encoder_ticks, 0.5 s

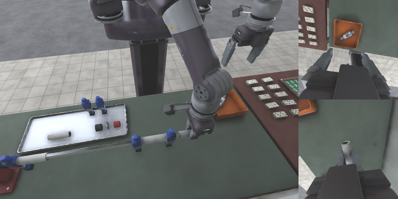R joints -26 58 27 46 0 49 -64, 533 44 930, 1 1 -100, 100 0 1, 22. L joints 15 11 23 123 0 24 -15, 339 263 1053, 0 0 -100, 0 -100 0, 94. Torso joints 817. Base. Camera 733 -126 1390, -62 9 -78, 16 99 -2
1750,2708,2357,2566,2049,2601,1319,22,2216,2168,2311,3442,2050,2316,1878,94,817,0,0,2048

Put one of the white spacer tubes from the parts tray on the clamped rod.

1840,2619,2424,2657,2043,2535,1233,17,2216,2168,2311,3442,2050,2316,1878,94,817,0,0,2048
